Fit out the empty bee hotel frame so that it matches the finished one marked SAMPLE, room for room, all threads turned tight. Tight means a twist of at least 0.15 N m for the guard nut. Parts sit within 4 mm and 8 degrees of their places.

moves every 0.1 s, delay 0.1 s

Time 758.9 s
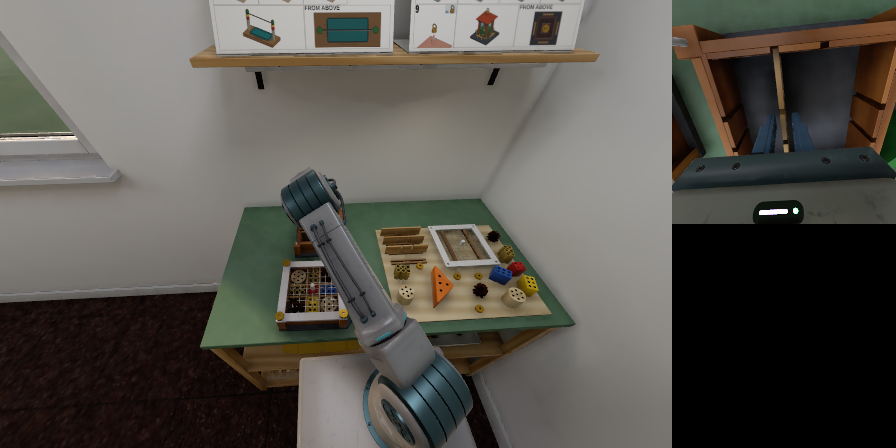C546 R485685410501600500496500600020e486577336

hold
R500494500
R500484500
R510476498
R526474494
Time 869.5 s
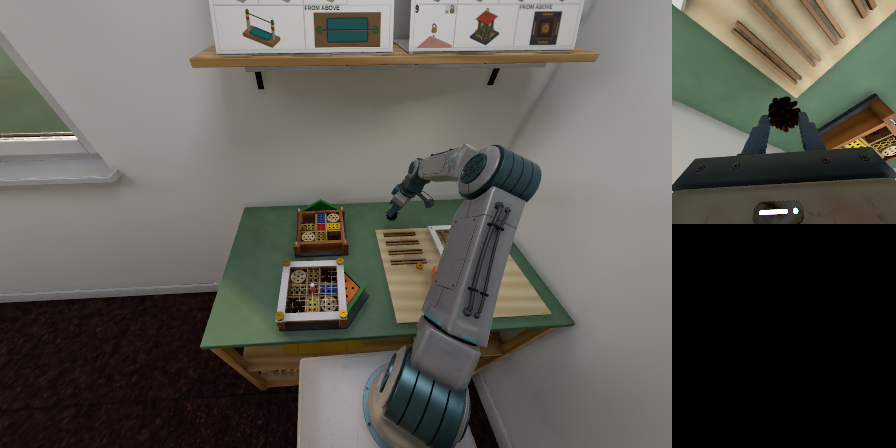C546 R550664420477596515443500418038e568563335

R438497505500470500500
R438497504500471500500
R438497504500471500500
R438498505500470500500
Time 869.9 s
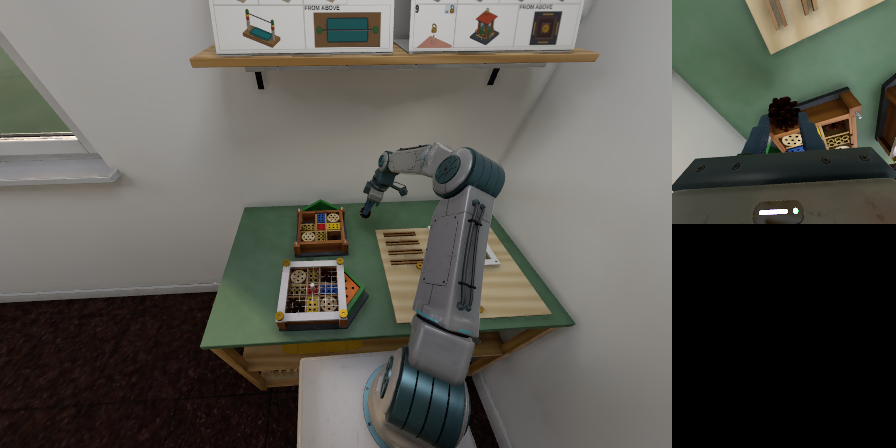C546 R523663422473596504484499401038e558569342

R438499505500470501500
R439500504500471500500
R439500504500471500500
R440501504501471500500
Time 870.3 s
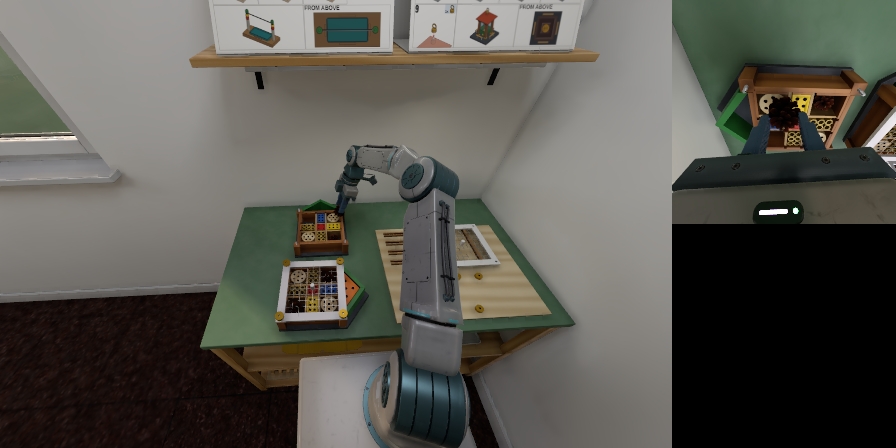C546 R497662424474596491529499404038e543580351

R444503505501473500500
R452505504500481500500
R460506503500490500500
R473507503500496500500
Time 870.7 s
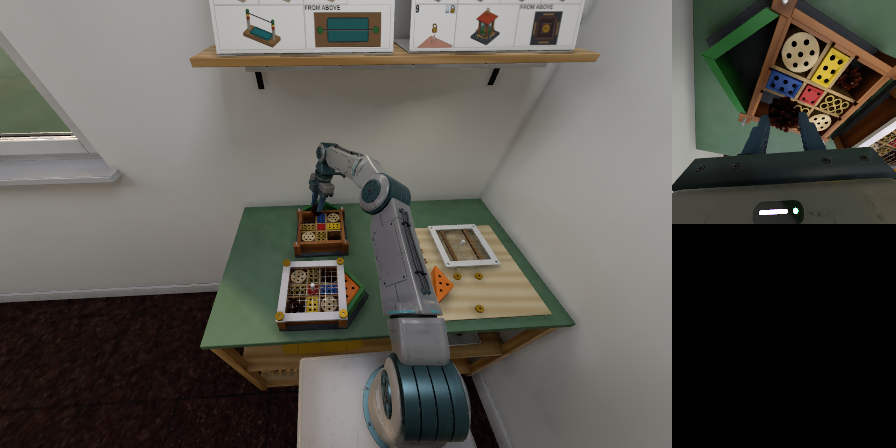C546 R478664426478596484554499416038e528591355

R484508502
R492506501
hold
hold
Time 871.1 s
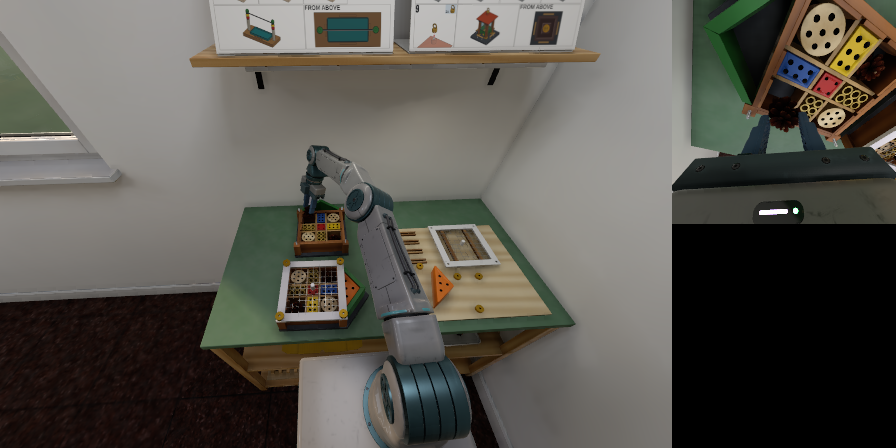C546 R471667427478596484556499417038e519598356

hold
R499505500500499500500
R498509500500498500500
R498512500
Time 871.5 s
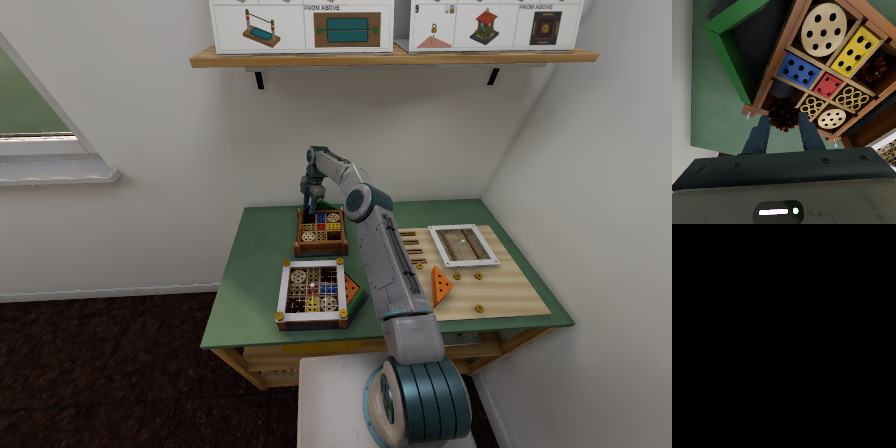C546 R471668427478596483557499418038e518599356

R499511500
R500511500
R501511500
R501513500
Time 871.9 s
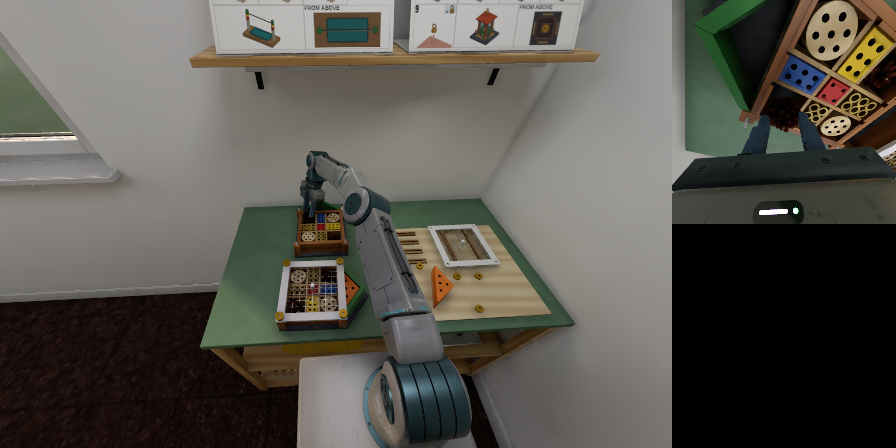C546 R471673427478596483558499418038e518602357

R501513500
R500508500
hold
hold
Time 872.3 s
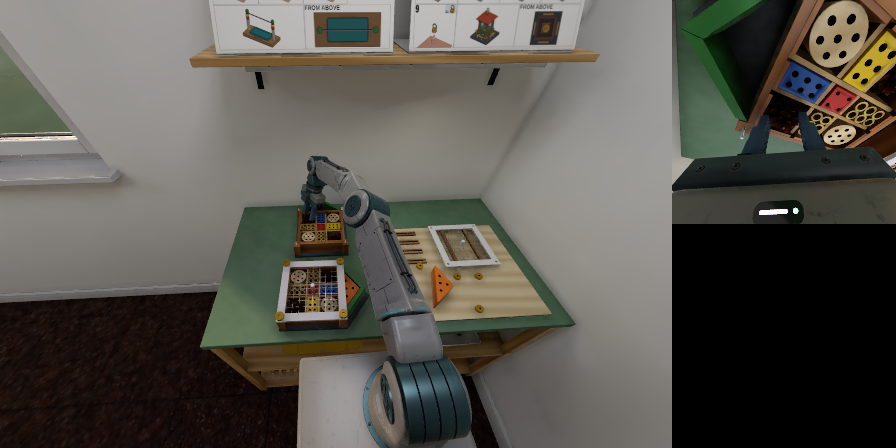C546 R471677427478596483558499418038e518604357

R500500500500500500511
R500500500
hold
hold
